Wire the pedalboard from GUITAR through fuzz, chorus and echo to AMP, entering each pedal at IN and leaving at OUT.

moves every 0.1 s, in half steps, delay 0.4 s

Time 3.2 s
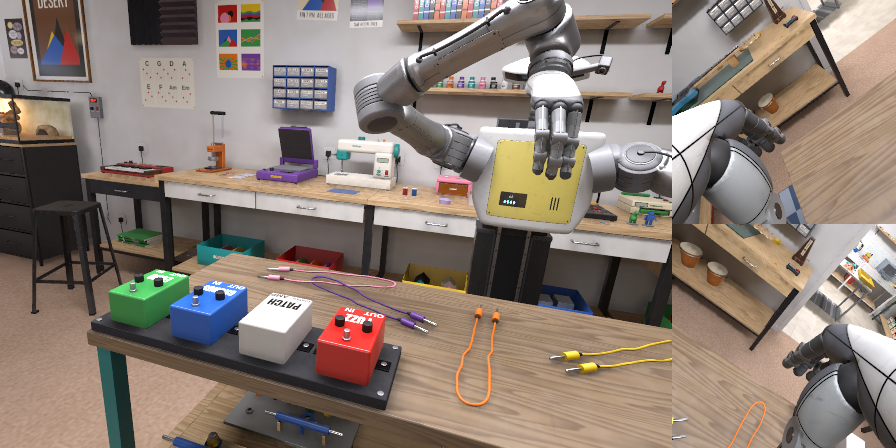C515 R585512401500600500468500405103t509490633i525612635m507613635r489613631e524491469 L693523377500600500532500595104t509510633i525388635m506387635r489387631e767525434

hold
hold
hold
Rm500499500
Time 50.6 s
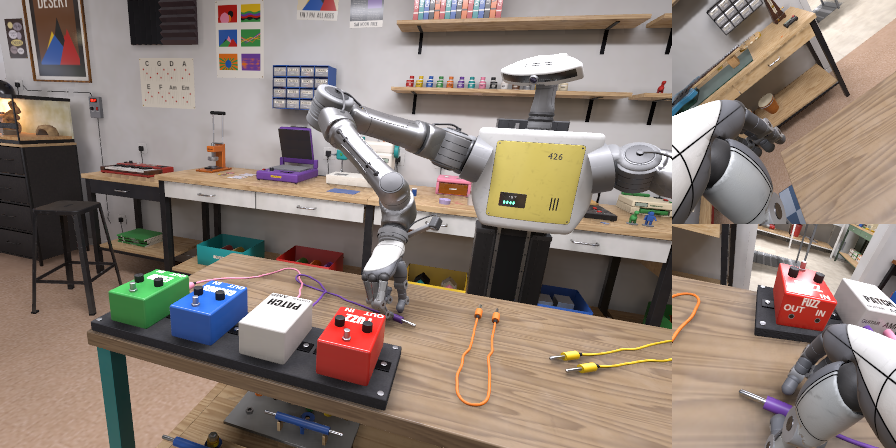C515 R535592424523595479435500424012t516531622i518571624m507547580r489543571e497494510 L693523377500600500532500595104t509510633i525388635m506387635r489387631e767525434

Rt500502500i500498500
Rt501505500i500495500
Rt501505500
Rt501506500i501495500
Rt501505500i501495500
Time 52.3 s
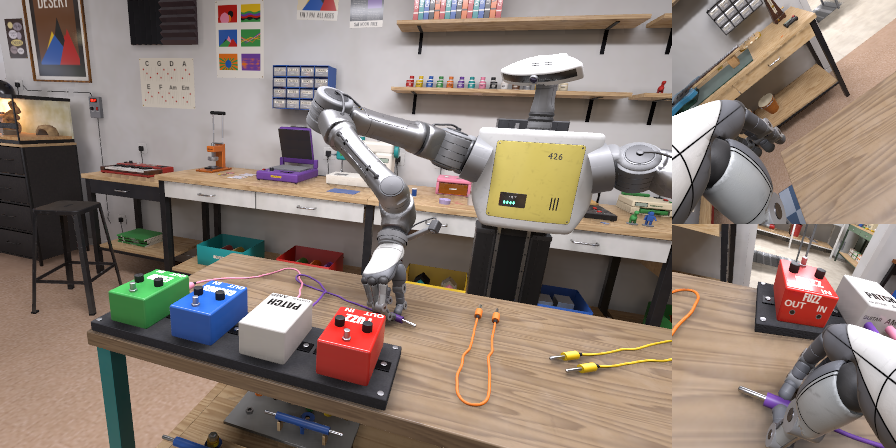C515 R535593424523595479435500424000t518540623i519562623m507547574r489543566e497495509 L693523377500600500532500595104t509510633i525388635m506387635r489387631e767525434

R500492503t502515493m500500497
R500480503t502515493m500501498r500501498
R500456500500502500500t502515493r500502499
R499436502503504500500t502515493
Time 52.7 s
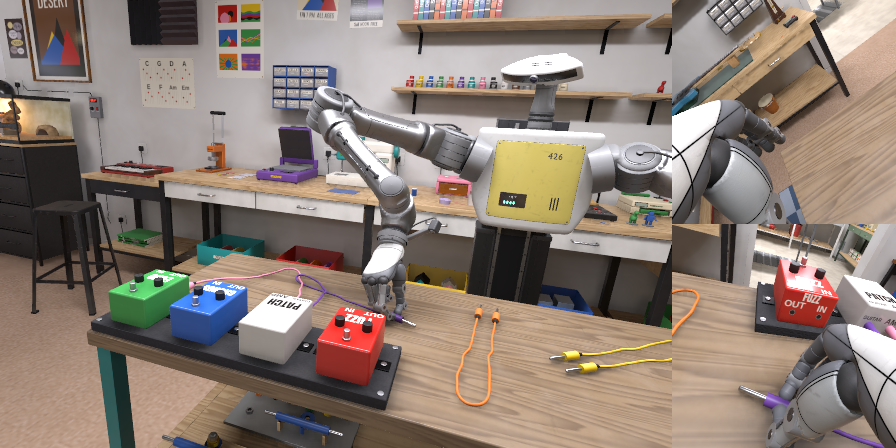C515 R535593424523595479435500424000t518540623i519562623m507547570r489545562e497495509 L693523377500600500532500595104t509510633i525388635m506387635r489387631e767525434

R494438501504514498500t502515493
R488452499502526497500t501516492i503485492
R482474494504540495500t502519491i504482490e512478481
R478492493506552492500t502522489i504479488
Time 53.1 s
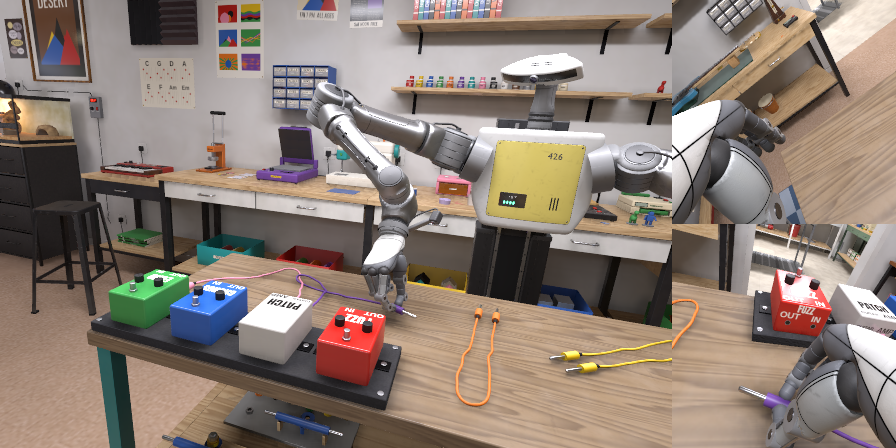C515 R535587424523595479434500425000t518540623i519562623m507548568r489547560e497493511 L693523377500600500532500595104t509510633i525388635m506387635r489387631e767525434

R473502492507560490500t503525487i505477486
R472504494507564490500t503528485i505475484
R470502493506566489500t504530483i506472481
R470502493503566490500t504530483
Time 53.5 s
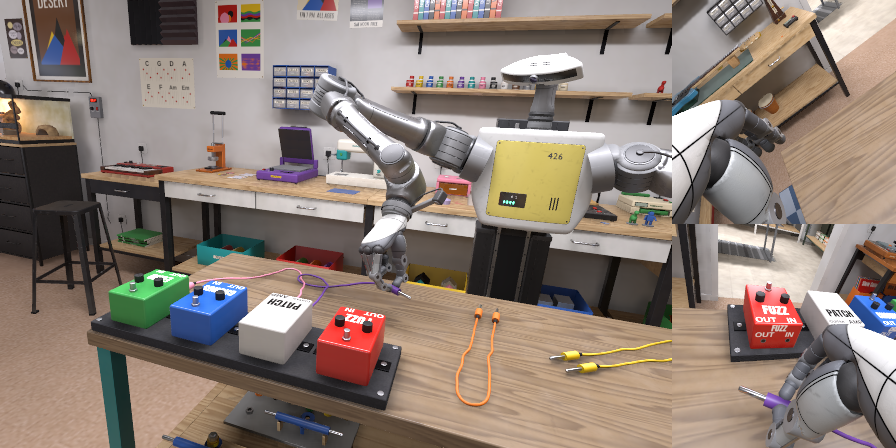C515 R532578423521595477419504442000t518540623i519562623m507548568r489547560e499487512 L693523377500600500532500595104t509510633i525388635m506387635r489387631e767525434

R470502493500566490500t504530483e515502461
R472502494500562490500t504530482e514502465
R476504492500554490500t504531482
R479510491499544492500t504531482
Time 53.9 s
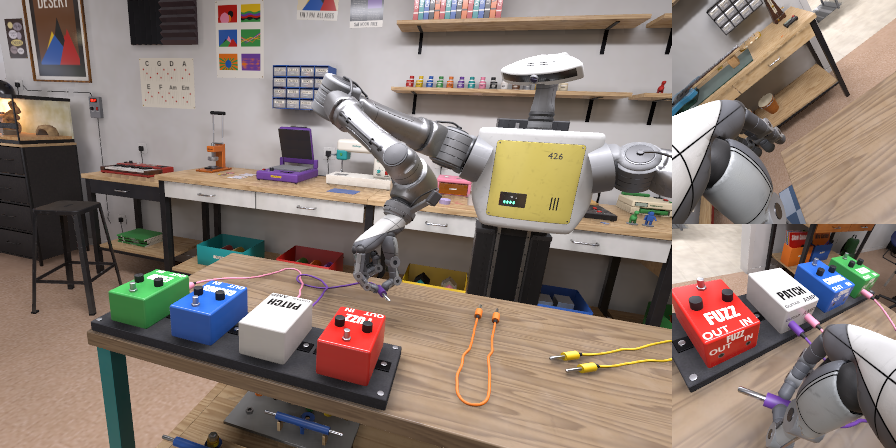C515 R525578421517594472402513485000t518540623i519562624m507548568r489547560e501488504 L693523377500600500532500595104t509510633i525388635m506387635r489387631e767525434

R482524484498530496500t503531482
R485536476498516499500t503531482
R490534477t503529484i506474483
R492524484t502524488i504479487m500501499r500500499
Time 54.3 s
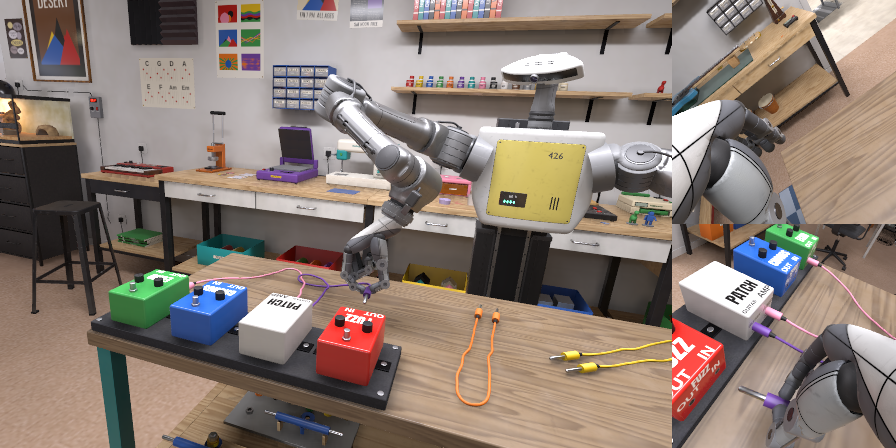C515 R520578418511593466406521527000t518540623i519562624m507548568r489547560e503489498 L693523377500600500532500595104t509510633i525388635m506387635r489387631e767525434

R496512495500500500500t501518491i503484491m500501498
Rt501515493i502487493m500500499
Rt501515493
Rt501515493m500500501r500500501
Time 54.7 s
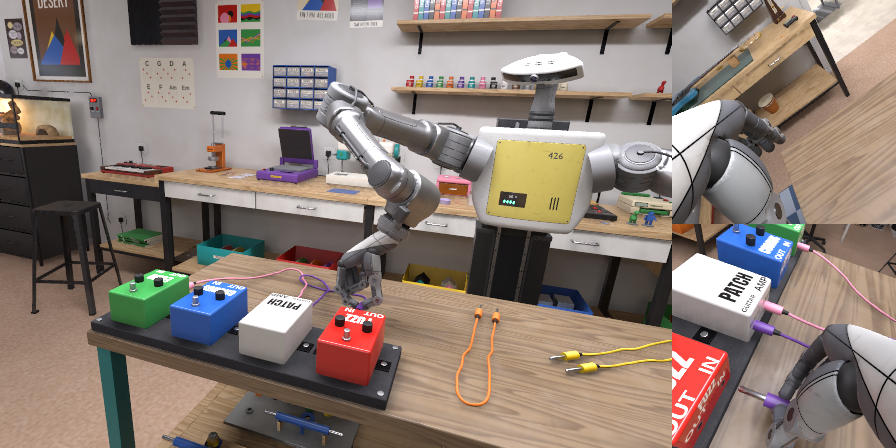C515 R517584413508593464410522537000t518540623i519562624m507548568r489547560e505494492 L693523377500600500532500595104t509510633i525388635m506387635r489387631e767525434

Rt501515493
Rt501515493
Rt501515493
R498500499497498500500t501515493
R495500494494496501500t501515493
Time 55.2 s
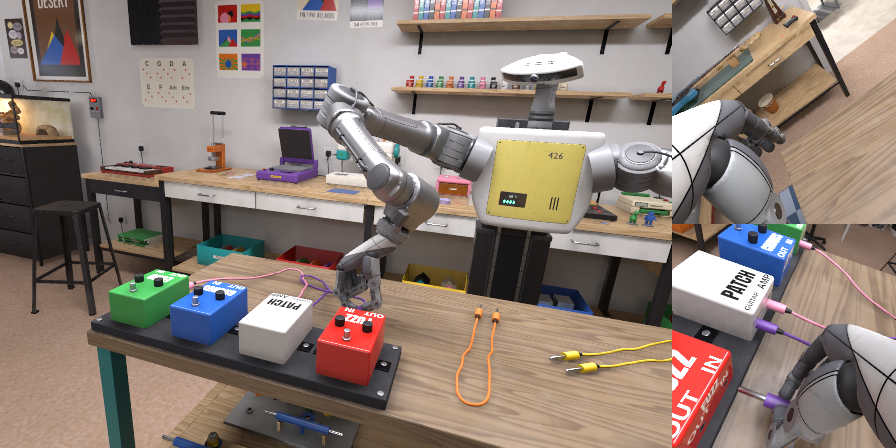C515 R517585413508593464410522537000t518540623i519562624m507549567r489547560e505495491 L693523377500600500532500595104t509510633i525388635m506387635r489387631e767525434

R493502492494494501500t501515493
R495502494496494502500t501515493
R495500494t501515493
R496500492t501515493
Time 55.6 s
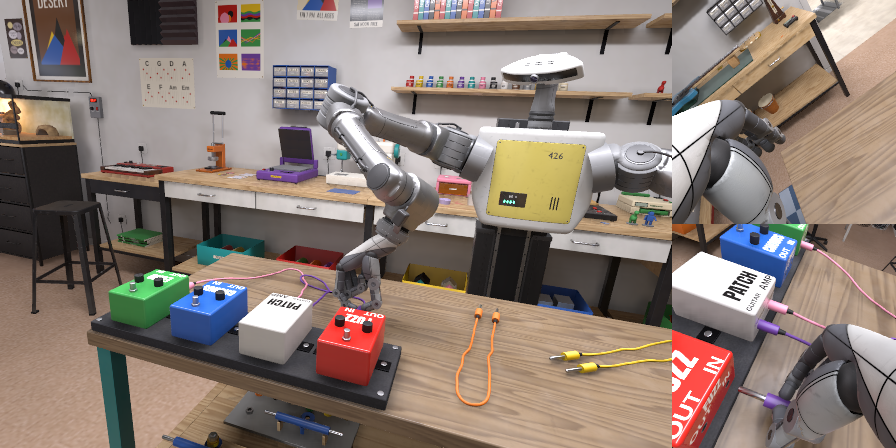C515 R516585412508593463409522536000t518540623i519562624m507549567r489547560e505495491 L693523377500600500532500595104t509510633i525388635m506387635r489387631e767525434

R496500492498500499500t501515493
R498502493t501515493
R498502493t501515493
R496500492t501515493
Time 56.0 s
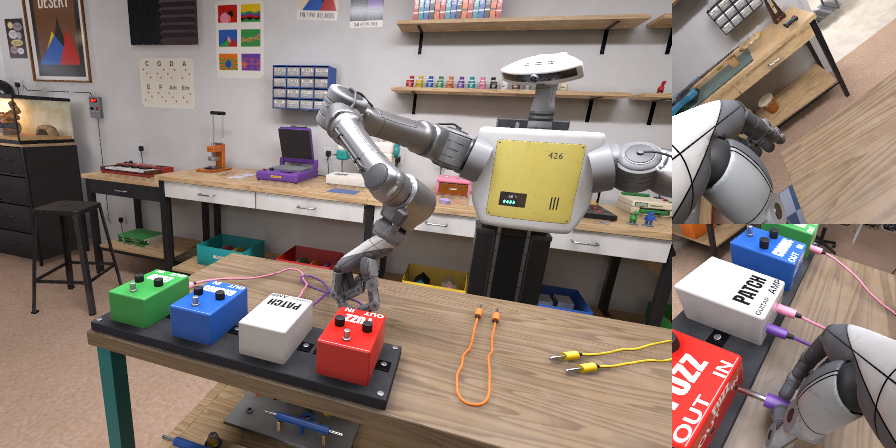C515 R515585410509592462408522533000t518540623i519562623m507549567r489547560e505495492 L693523377500600500532500595104t509510633i525388635m506387635r489387631e767525434

R496500492t501515493
R496502492t501515493
R496502492t501515493
R496500492t501517492i503486493
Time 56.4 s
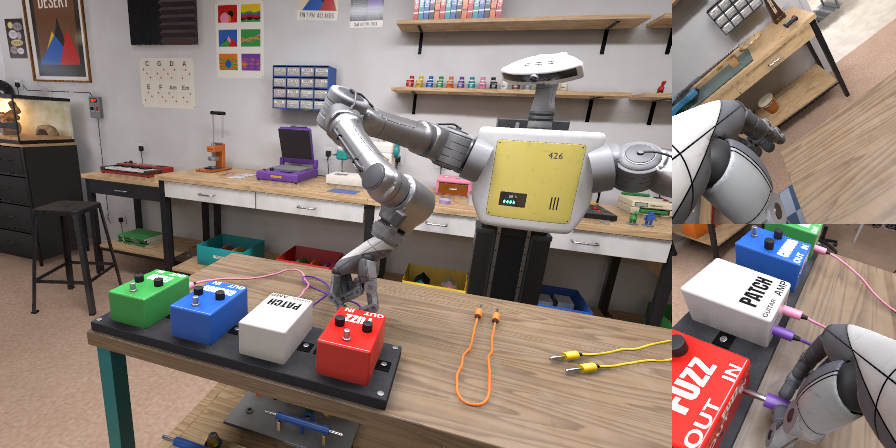C515 R514585408509592461408523532000t518540623i519562623m507549567r489547560e505496491 L693523377500600500532500595104t509510633i525388635m506387635r489387631e767525434

R496500489t501520491i503483491
R496502489t502523489i504480489
R496500489t502525487i501477486
R497502488t503528484i500475483
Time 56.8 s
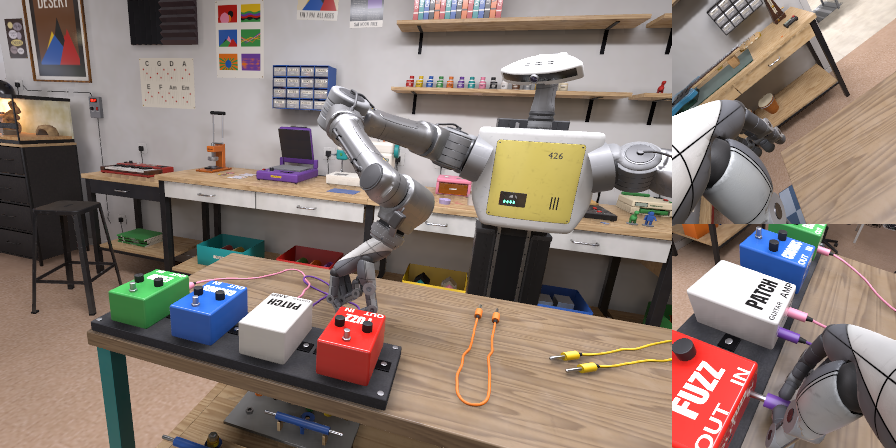C515 R514585407509592461408523532000t518540623i519562624m507549567r489547560e506496490 L693523377500600500532500595104t509510633i525388635m506387635r489387631e767525434

R496502489t504531482i505473481
R496502489t504531482
R494502488t504531482i506473481
R494502488t504531482
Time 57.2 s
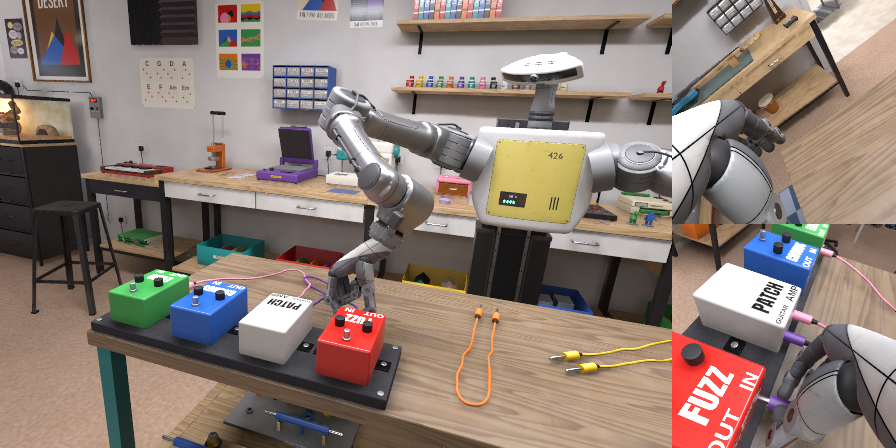C515 R513585405509592461408523533000t518540623i520562624m507549567r489547560e506497489 L693523377500600500532500595104t509510633i525388635m506387635r489387631e767525434

R494502488t504531482
R496502489t504531482
Rt504531482
Rt504531482
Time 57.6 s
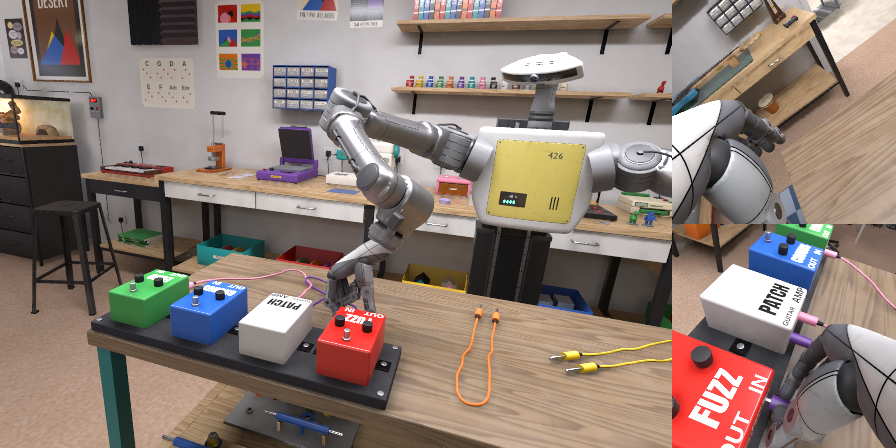C515 R512585403509592461408523532000t518540623i519562624m507549567r489547560e507497487 L693523377500600500532500595104t509510633i525388635m506387635r489387631e767525434

Rt504531482
Rt504531482
Rt504531482
Rt504531482
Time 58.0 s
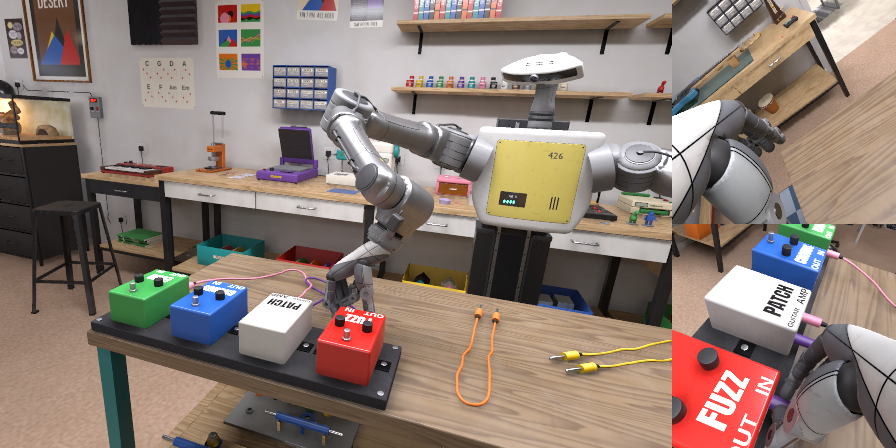C515 R512585401509592461408523532000t518540623i519562624m507549567r489547560e507498486 L693523378500600500532500595104t509510633i525388635m506387635r489387631e767525434

R497502498t504531482
R499502502t504531482
R501502506t503526487i505477486
R500502507t501510496i502491496
Rt500499500i500500501
R501502506i500501500
Rt500499500
Rt500499500i500502500
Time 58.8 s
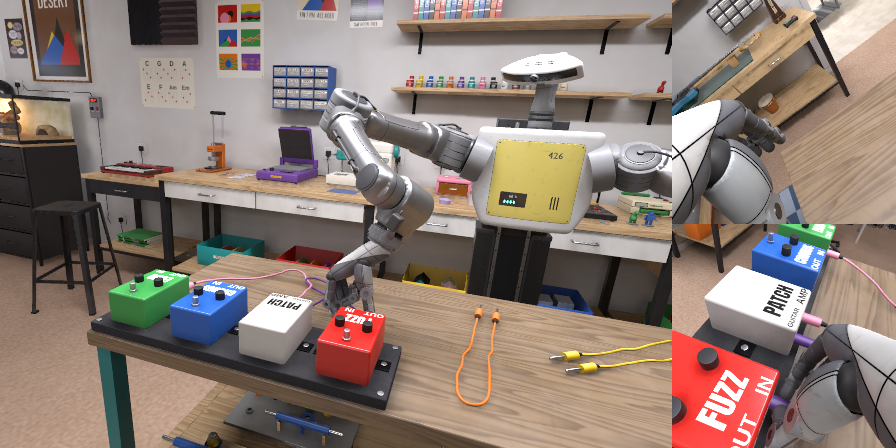C515 R512585402509592461408523532000t518540623i519562624m507549567r489547560e507498487 L693523377500600500532500595104t509510633i525388635m506387635r489387631e767525434

Rt499497500i499503500
Rt499494500i499506500m500499503r500499503
Rt499494499m500498507r500497506
Rt500497500i500502500m500498508r500497507
R500500503m500499508r500498507
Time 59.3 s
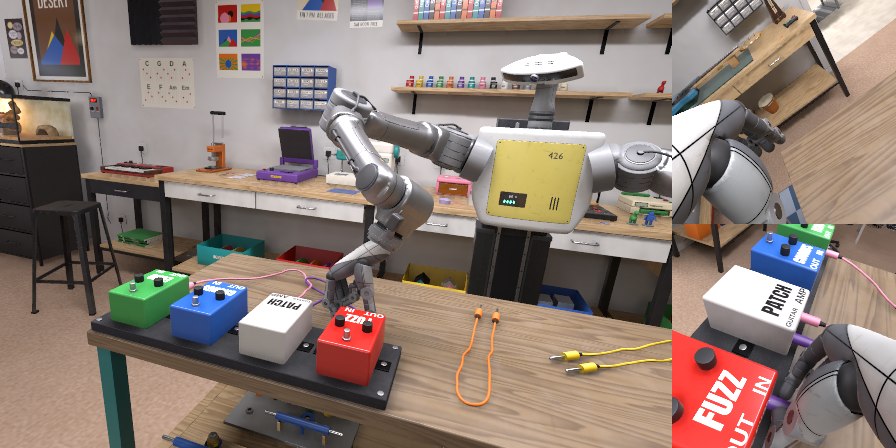C515 R512585402509592461408523532002t517538623i519564624m507549567r489547560e507498487 L693523377500600500532500595104t509510633i525388635m506387635r489387631e767525434

R500492500t500501500
R500482500m500500503r500500503
R504468508500504500500m499500502
R511460518500510500500t500499500i500501500e505468506
